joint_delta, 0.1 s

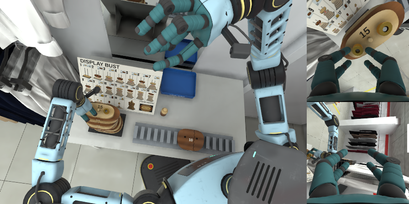R joints 115 2 -39 62 117 -73 -13, 365 142 767, -12 96 -25, -2 25 97, 44, tips 19 -30 131, 19 30 131, -19 30 131, -19 -30 131. L joints 91 67 -81 98 91 -99 50, 480 355 273, 1 1 -100, -94 -34 -1, 32, tips 18 24 131, 19 -24 131, -19 -24 131, -19 24 131. Torso joints 731. Base. Camera 203 226 1006, 28 -20 -94, -35 -93 9

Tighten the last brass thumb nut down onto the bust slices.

R500500500499500500500501i500500500m500501500r500499500 L492511508529505498883501t500500500i500500500m500500500r500499500 B500500500
